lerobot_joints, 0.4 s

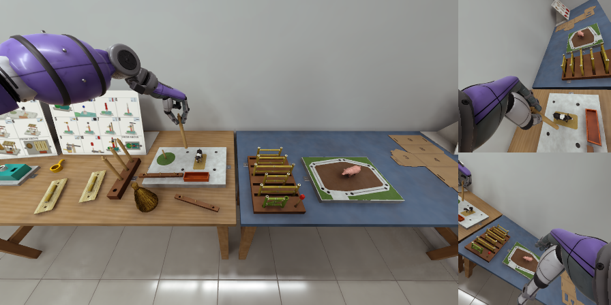R joints -4 83 91 121 102 -115 27, 274 -400 471, 0 0 -100, 100 0 0, 96, tips 15 -12 123, 21 106 124, 4 106 125, -13 107 122. L joints 123 41 -105 72 116 -52 -28, 625 177 248, -1 1 -100, -64 77 1, 4, tips 15 -35 124, 23 -54 125, 6 -54 125, -10 -43 55. Torso joints 460. Base. Head 0 45. Camera 155 0 550, 71 0 -70, 0 -100 0
{"right_j1.pos": -3.7, "right_j2.pos": 82.8, "right_j3.pos": 90.7, "right_j4.pos": 121.2, "right_j5.pos": 102.0, "right_j6.pos": -114.8, "right_j7.pos": 26.6, "right_grip.pos": 100, "right_thumb_x.pos": 14.9, "right_thumb_y.pos": -12.0, "right_thumb_z.pos": 123.1, "right_index_x.pos": 21.1, "right_index_y.pos": 105.7, "right_index_z.pos": 124.2, "right_middle_x.pos": 3.9, "right_middle_y.pos": 106.3, "right_middle_z.pos": 125.3, "right_ring_x.pos": -12.6, "right_ring_y.pos": 106.7, "right_ring_z.pos": 121.6, "left_j1.pos": 122.9, "left_j2.pos": 41.4, "left_j3.pos": -105.0, "left_j4.pos": 71.5, "left_j5.pos": 116.2, "left_j6.pos": -51.5, "left_j7.pos": -27.8, "left_grip.pos": 4, "left_thumb_x.pos": 15.3, "left_thumb_y.pos": -35.0, "left_thumb_z.pos": 123.7, "left_index_x.pos": 23.3, "left_index_y.pos": -53.6, "left_index_z.pos": 125.4, "left_middle_x.pos": 6.3, "left_middle_y.pos": -54.4, "left_middle_z.pos": 125.1, "left_ring_x.pos": -9.9, "left_ring_y.pos": -42.8, "left_ring_z.pos": 55.5, "t1.pos": 460.3, "forward.pos": 0.0, "left.pos": 0.0, "turn_left.pos": 0.0, "pan.pos": 0.1, "tilt.pos": 44.7}

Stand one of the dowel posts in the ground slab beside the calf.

{"right_j1.pos": -3.7, "right_j2.pos": 82.8, "right_j3.pos": 90.8, "right_j4.pos": 121.1, "right_j5.pos": 102.1, "right_j6.pos": -114.8, "right_j7.pos": 26.7, "right_grip.pos": 100, "right_thumb_x.pos": 14.9, "right_thumb_y.pos": -12.0, "right_thumb_z.pos": 123.1, "right_index_x.pos": 21.1, "right_index_y.pos": 105.6, "right_index_z.pos": 124.3, "right_middle_x.pos": 3.9, "right_middle_y.pos": 106.3, "right_middle_z.pos": 125.3, "right_ring_x.pos": -12.6, "right_ring_y.pos": 106.7, "right_ring_z.pos": 121.6, "left_j1.pos": 120.5, "left_j2.pos": 24.5, "left_j3.pos": -104.7, "left_j4.pos": 54.6, "left_j5.pos": 118.6, "left_j6.pos": -51.3, "left_j7.pos": -27.8, "left_grip.pos": 0, "left_thumb_x.pos": 16.1, "left_thumb_y.pos": -45.0, "left_thumb_z.pos": 120.7, "left_index_x.pos": 22.0, "left_index_y.pos": -48.3, "left_index_z.pos": 123.4, "left_middle_x.pos": 5.7, "left_middle_y.pos": -48.6, "left_middle_z.pos": 122.2, "left_ring_x.pos": -9.9, "left_ring_y.pos": -42.8, "left_ring_z.pos": 55.4, "t1.pos": 459.9, "forward.pos": 0.1, "left.pos": 0.0, "turn_left.pos": 0.0, "pan.pos": 0.0, "tilt.pos": 44.7}
